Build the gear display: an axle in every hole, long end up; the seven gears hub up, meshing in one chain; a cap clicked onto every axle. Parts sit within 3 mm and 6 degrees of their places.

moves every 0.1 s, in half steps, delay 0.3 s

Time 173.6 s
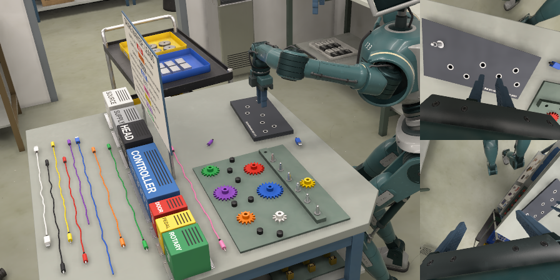C532 R595665747501600500461500408110e661631775 L529730673500600500531501405026e548660605

L502500391
L504500392
L504500392
L502500391
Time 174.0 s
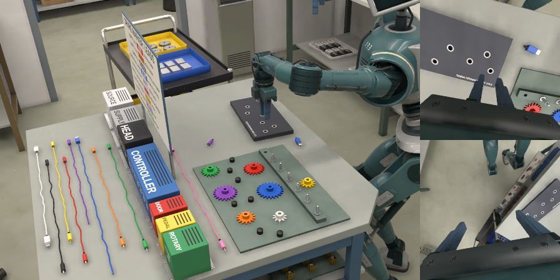C532 R595665747501600500461500408110e661631775 L530730652500600500531501405026e554662582

L502500391
L503500394
L503504404
L500506418
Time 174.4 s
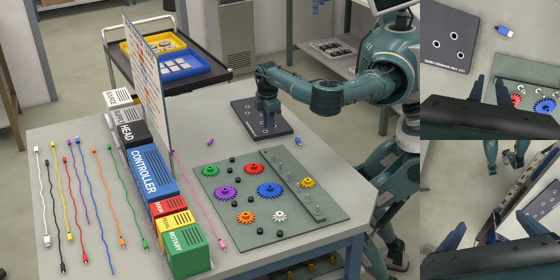C532 R595665747501600500461500408110e661631775 L531730625500600500531500405026e565669562

L499510436
L501512455
L500512473
L499510487
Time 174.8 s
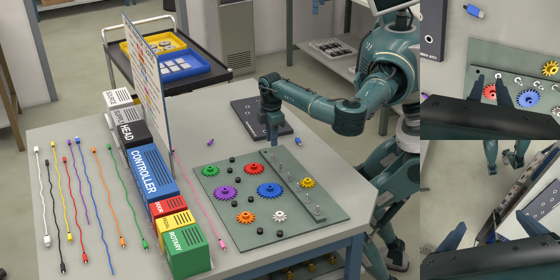C532 R595665747501600500461500408110e661631775 L531731606500600500531500405026e578678549

hold
L500502500
hold
hold
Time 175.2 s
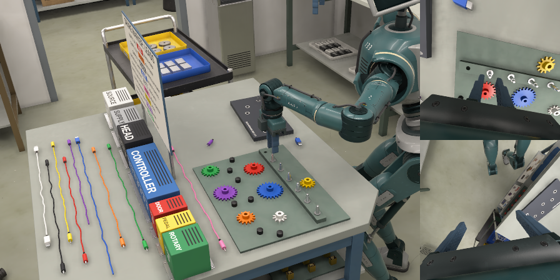C532 R595665747501600500461500408110e661631775 L531734601500600500531500405026e583682546

hold
L500508500
L500518500
L500528500
L500532500
L500528500
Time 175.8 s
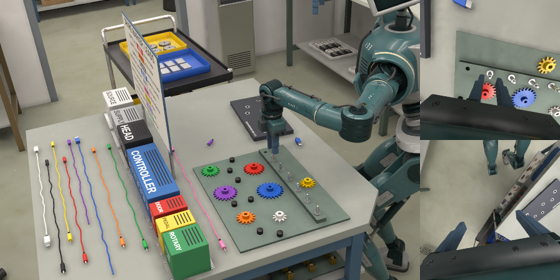C532 R595665747501600500461500408110e661631775 L532735601500600500532500405026e583682546

L500522500
L500514500
L500508500
hold
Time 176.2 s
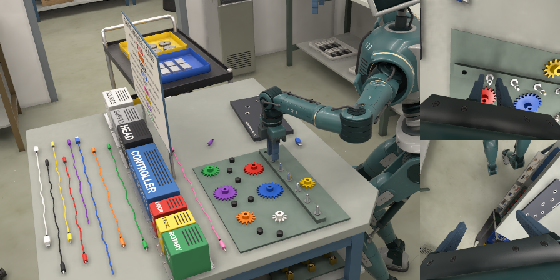C532 R595665747501600500461500408110e661631775 L531741601500600500532500405026e583682547

hold
L500500500502500500474
hold
hold
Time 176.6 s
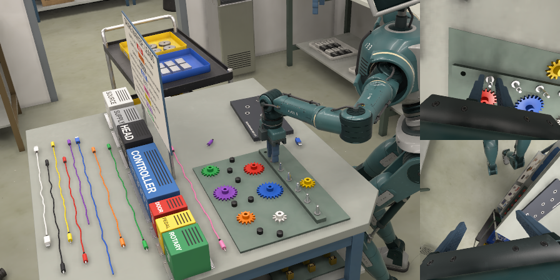C532 R595665747501600500461500408110e661631775 L531743601500600500532500405026e583683547

hold
hold
hold
hold
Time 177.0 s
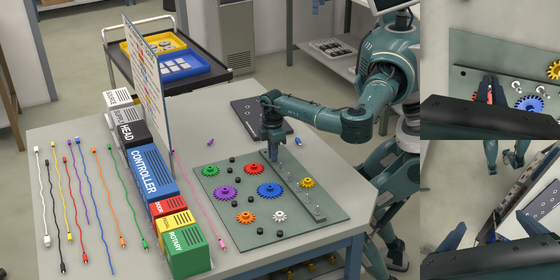C532 R595665747501600500461500408110e661631775 L531743601500600501531500405009e583683546

hold
L500482500
L500462502
L499446512
L497440528
L492448556498500500500
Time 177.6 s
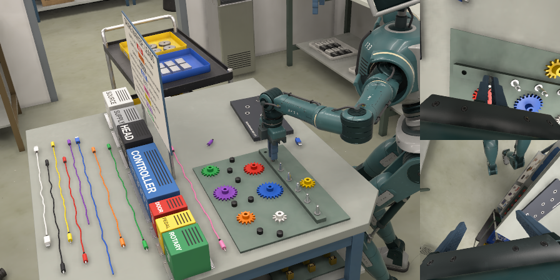C532 R595665747501600500461500408110e661631775 L531740601500600501532501405009e583683546

L487464579
L485482595e434450558
L485494601e437450565
L485498603
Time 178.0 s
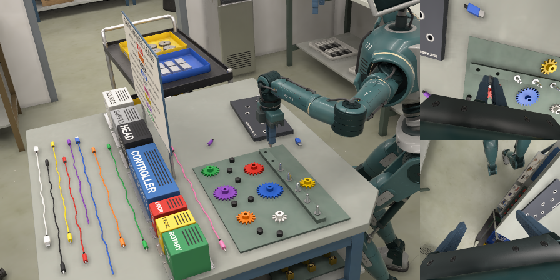C532 R595665747501600500461500408110e661631775 L530729609500600500532500405009e578679549

L485502603
L485502603
L485500603
L484500605e457478590
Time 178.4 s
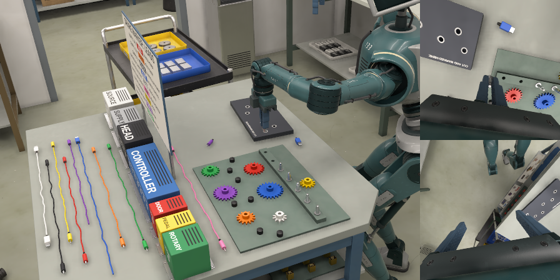C532 R595665747501600500461500408110e661631775 L527727631500600499532499405009e564668564

L485500603e465480592
L485500603
L483500603
L483500603
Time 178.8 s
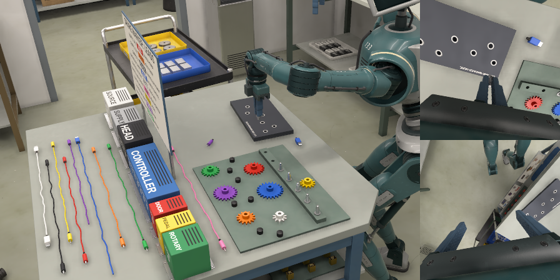C532 R595665747501600500461500408110e661631775 L523727654500600500532499405009e553664583

L485500603
L485502603e495504604
L483504601
L485516587
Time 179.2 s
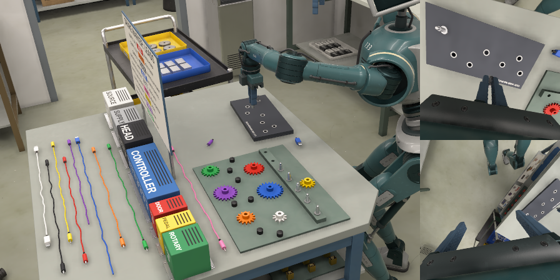C532 R595665747501600500461500408110e661631775 L520727677500600500532499405009e547663605

L489528569
L491534545
L494534523
L496526507
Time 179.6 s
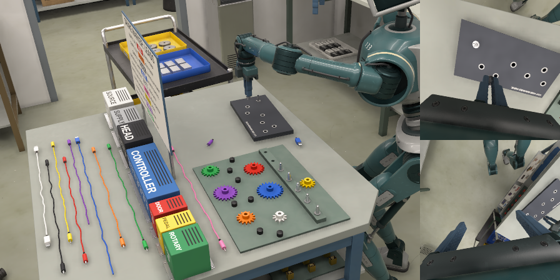C532 R595665748501600500461500408110e661631775 L517730697501600499532499405009e547666627

L500516502
L500508500
hold
hold
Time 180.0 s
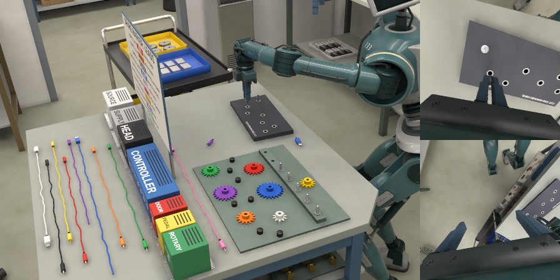C532 R595665747501600500461500408110e661631775 L516736702500600500532500405009e548671635

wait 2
L500508500
L500516500
L500518500
L500514500
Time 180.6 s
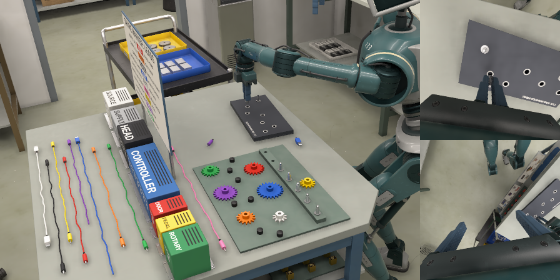C532 R595665747501600500461500408110e661631775 L516737702500600500532500405009e547671635

L500514500
L500516500e502498500
L500516500
L500512500
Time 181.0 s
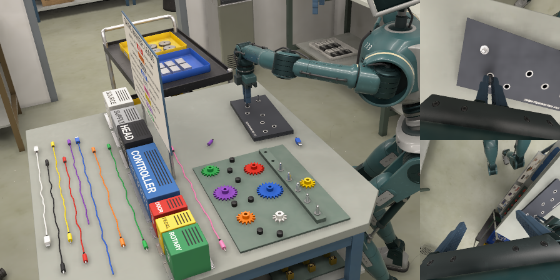C532 R595665747501600500461500408110e661631775 L516740702500600500532500405009e547673635

hold
hold
L500502500500500500513
hold
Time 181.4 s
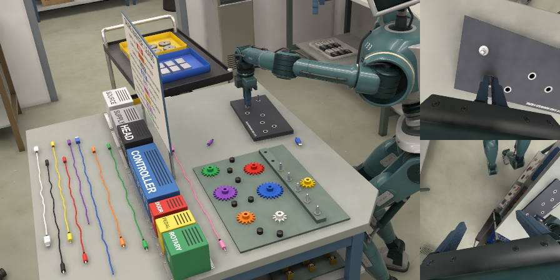C532 R595665747501600500461500408110e661631775 L516743702500600500532500405009e547674635

hold
hold
hold
hold
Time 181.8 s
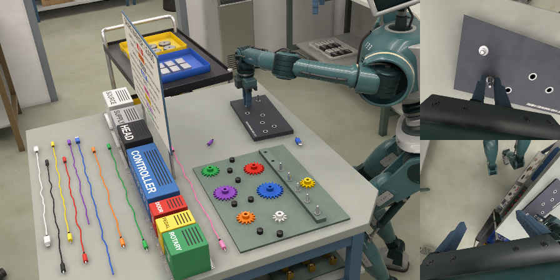C532 R595666747501600500461500408110e661631775 L516743702500600500532500405022e547674635

L500482500500500500504
L500462498
L501448486
L506446468
L510458441
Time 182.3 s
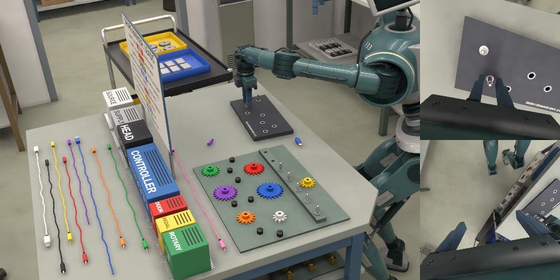C532 R595665747501600500461500408110e661631775 L516741702500600500532500405026e547673635

L514474417
L516488403e498478399
L517496399e504482398
L519500398e511488398
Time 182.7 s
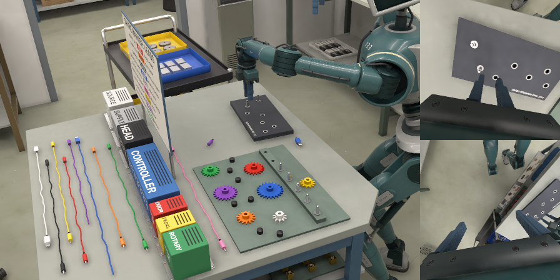C532 R595666748501600500461500408110e661631775 L518731692500600500532500405026e546667626

L519502398
L517502397
L517500397
L517500397
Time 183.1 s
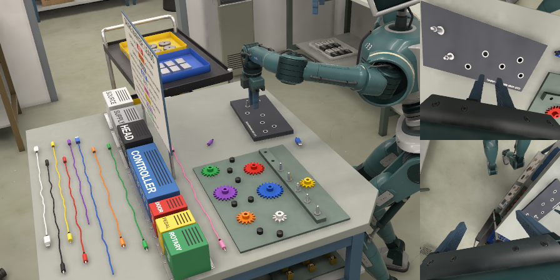C532 R595665747501600500461500408110e661631775 L522730671499600500532500405026e547663604

L519502398
L517500397e546516412
L517500397e554516414
L517500399
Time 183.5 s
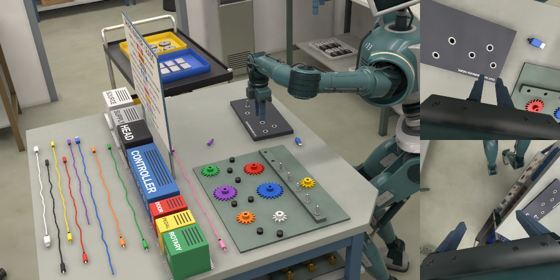C532 R595665747501600500461500408110e661631775 L526730648500600500531500405026e553665582

L517500399
L517500399
L517500399
L517500399
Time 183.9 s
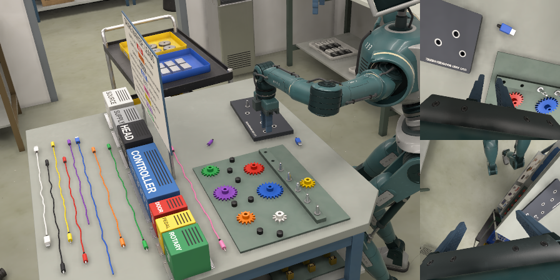C532 R595666747501600500461500408110e661631775 L529730626500600500531501405026e564670563

L517500399
L514502409
L511506422
L508510440
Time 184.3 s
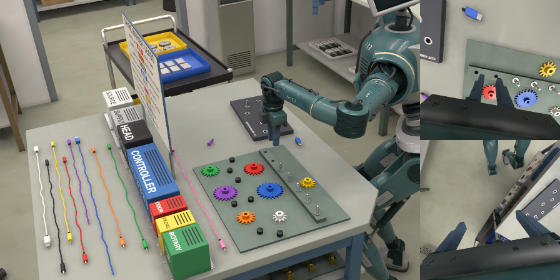C532 R595665747501600500461500408110e661631775 L533730604500600500532500405026e580680548

L506512458
L504512476
L500510490
L501506496
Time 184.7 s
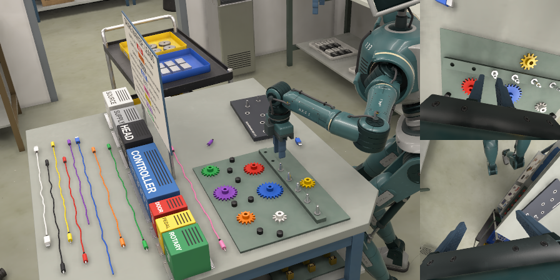C532 R595665747501600500461500408110e661631775 L536732589500600500532500405026e592688542

hold
hold
hold
hold
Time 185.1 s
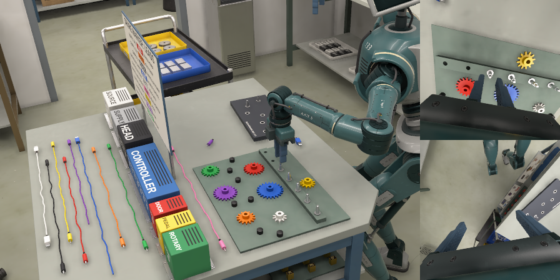C532 R595665747501600500461500408110e661631775 L536734586500600500532500405026e595689541

L500510500
L500518500
L500526500
L500530500
L500528500
L500522500
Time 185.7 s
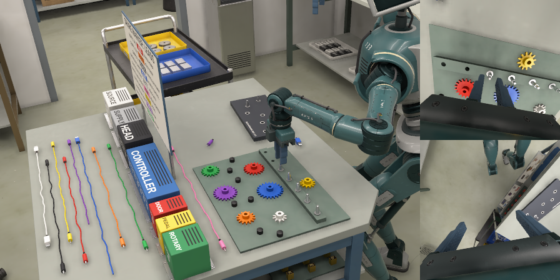C532 R595665747501600500461500408110e661631775 L537736586500600500532500405026e595690541

L500516500
L500510500
hold
hold
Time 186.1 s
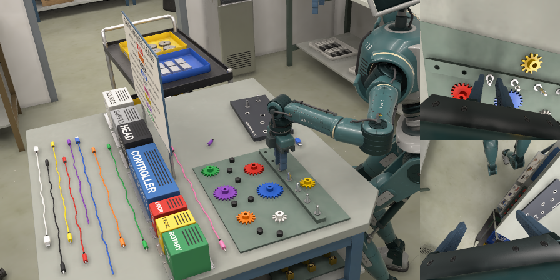C532 R595665747501600500461500408110e661631775 L536741586500600500532500405026e595690541

L500500500502500500474
Le501512502
hold
hold
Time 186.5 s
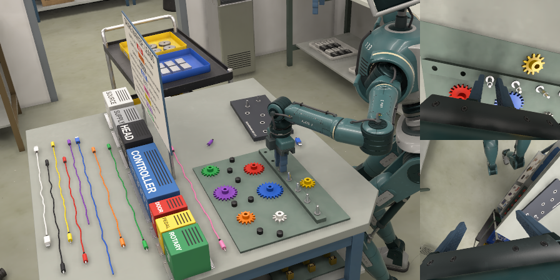C532 R595665747501600500461500408110e661631775 L536743586500600500532500405026e595690541

hold
hold
hold
hold
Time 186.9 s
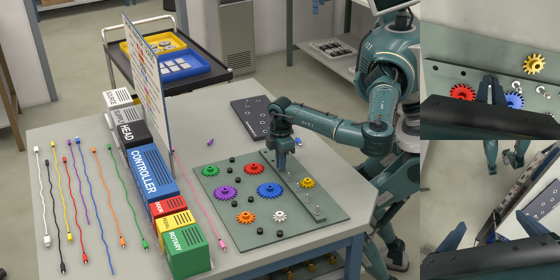C532 R595665747501600500461500408110e661631775 L536743586500600501532501405009e596691541

hold
hold
hold
L502502500
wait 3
L500484500
L500464502
L497444514
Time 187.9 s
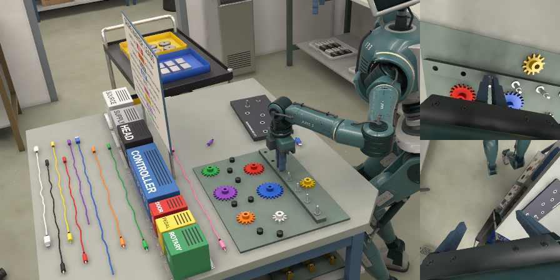C532 R595665747501600500461500408110e661631775 L537743586500600501532500405009e596691541

L495438530
L491450555498500500500
L484466581
L480482598
